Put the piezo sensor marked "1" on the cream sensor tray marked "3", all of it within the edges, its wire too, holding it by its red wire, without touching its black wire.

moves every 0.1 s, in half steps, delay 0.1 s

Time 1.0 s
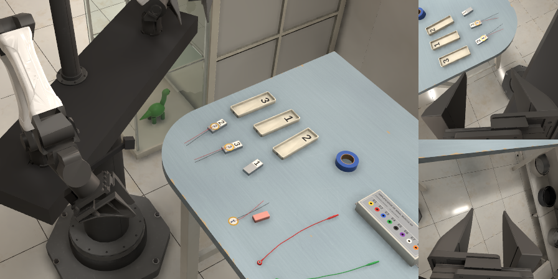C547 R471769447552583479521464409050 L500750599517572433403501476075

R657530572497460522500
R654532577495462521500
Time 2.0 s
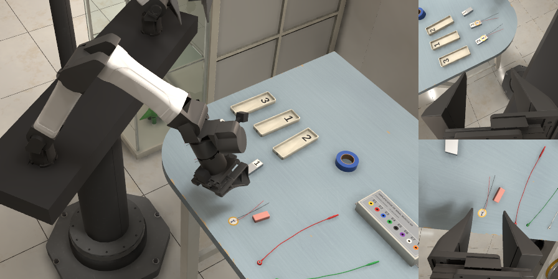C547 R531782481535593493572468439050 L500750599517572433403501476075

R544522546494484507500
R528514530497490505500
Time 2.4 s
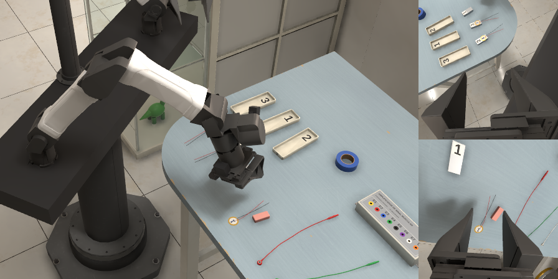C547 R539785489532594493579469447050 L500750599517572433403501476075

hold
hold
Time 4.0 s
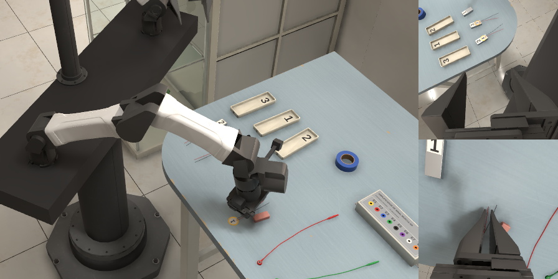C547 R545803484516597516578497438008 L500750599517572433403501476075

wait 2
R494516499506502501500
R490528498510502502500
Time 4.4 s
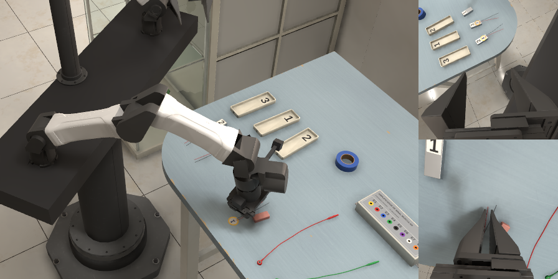C547 R545803484516597516578497438008 L500750599517572433403501476075

R490534498
R492532498
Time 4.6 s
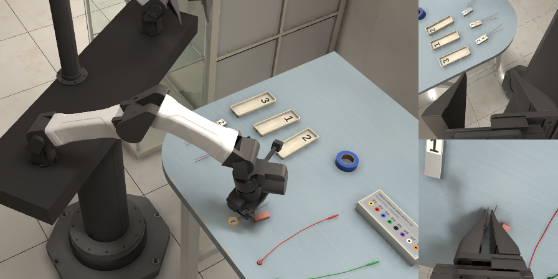C547 R545804483516597518578499437008 L500750599517572433403501476075

R496526499
R498520501
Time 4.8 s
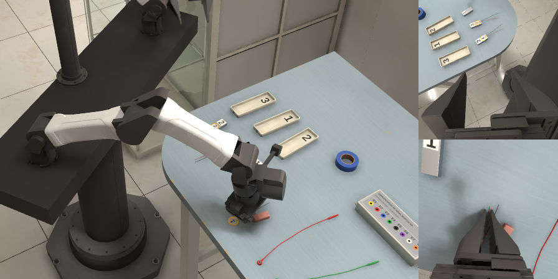C547 R544807483516597519578500437008 L500750599517572433403501476075

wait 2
R491514504499500506500
R485512511493498511500
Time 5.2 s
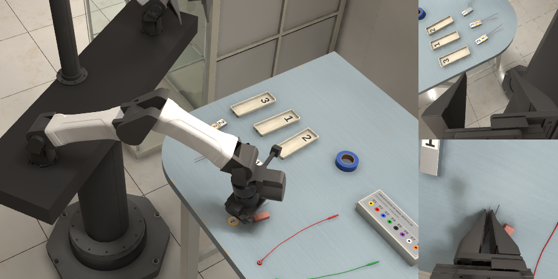C547 R544807484516597519578500437008 L500750599517572433403501476075

R477512509488496514500
R472512514485490517500
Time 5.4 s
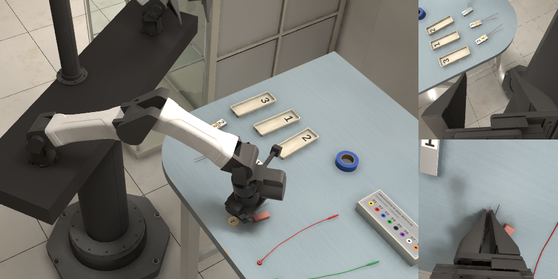C547 R544807484515597517578499437008 L500750599517572433403501476075

R465512518487484519500
R462510521489480520500
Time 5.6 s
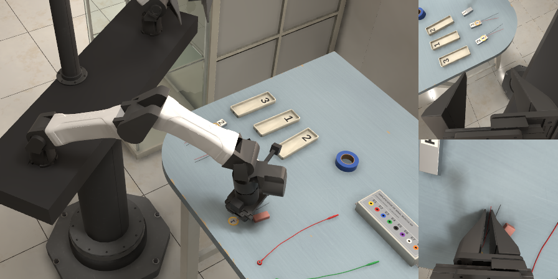C547 R543807484511598513579499439008 L500750599517572433403501476075

R462510520487478517500
R465510516486476515500
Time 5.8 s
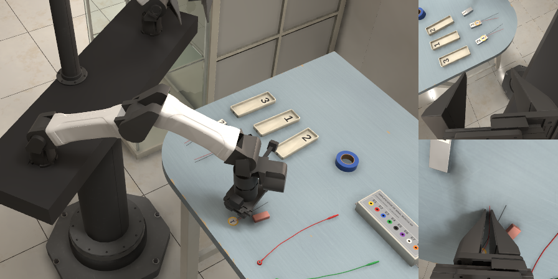C547 R540807486506599510583501444008 L500750599517572433403501476075

R466510512486478515500
R466510514485480517500
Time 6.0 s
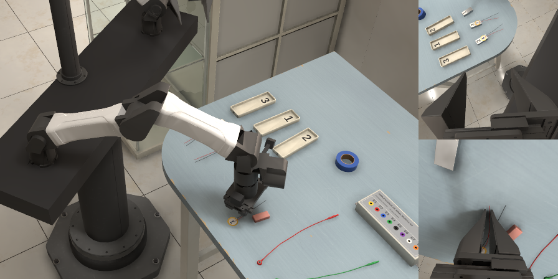C547 R539807486504600506586499449008 L500750599517572433403501476075

R470510511
R477510509495492511500
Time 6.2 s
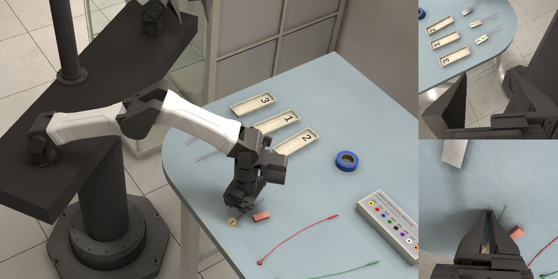C547 R537807487501600501589500454008 L500750599517572433403501476075

hold
hold
R484512506498488510503
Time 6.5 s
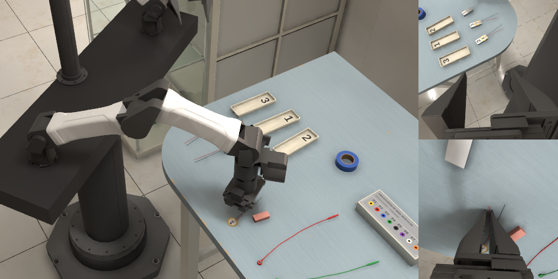C547 R537807487501600501589500454008 L500750599517572433403501476075

R484514506496482509492
R486512505496482509500
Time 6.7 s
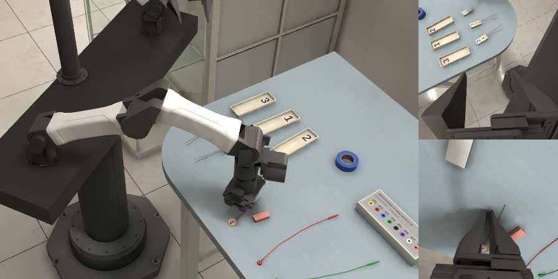C547 R537807487500600500590500456011 L500750599517572433403501476075

hold
R491512502
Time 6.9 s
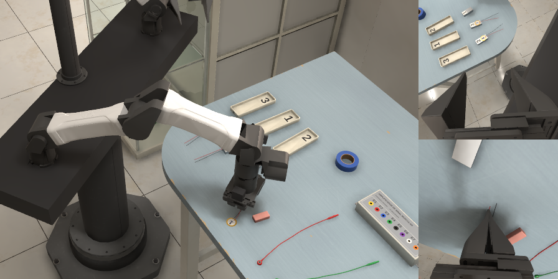C547 R536807488498600499592501461000 L500750599517572433403501476075

R491512502499496504500
R489510501500488502500
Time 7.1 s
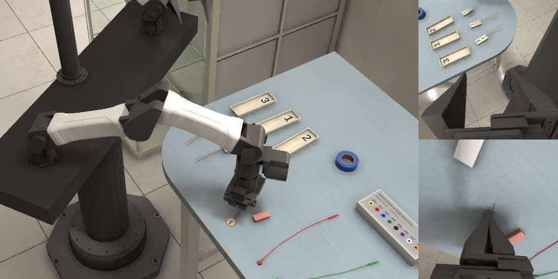C547 R536807488498600498593501462000 L500750599517572433403501476075

R487504503498478500500
R486500507497468497500
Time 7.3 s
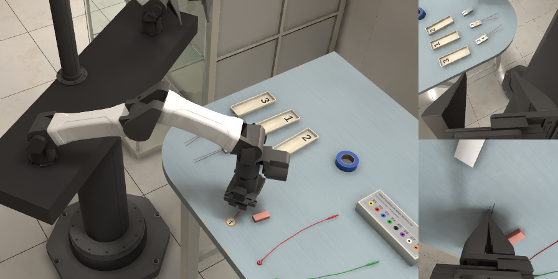C547 R536807487499600498593501464000 L500750599517572433403501476075

R484494504497466495500
R484488504495464495500
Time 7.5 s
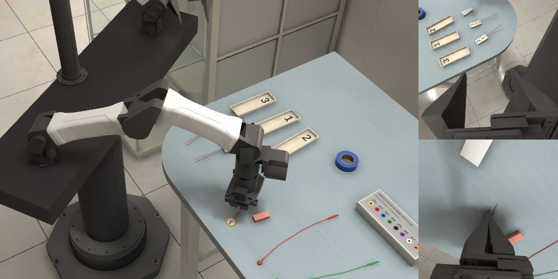C547 R536807488501600497596499472000 L500750599517572433403501476075

R486484505493464494500
R486478505491462496500
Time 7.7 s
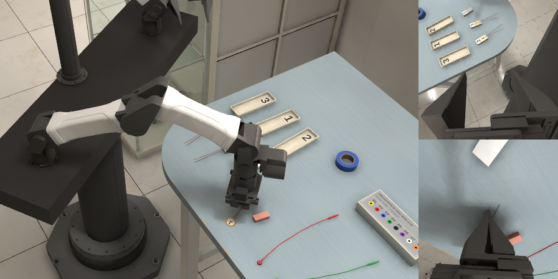C547 R534807488502600497598497482000 L500750599517572433403501476075

R486476505490462498500
R482474506488462499500
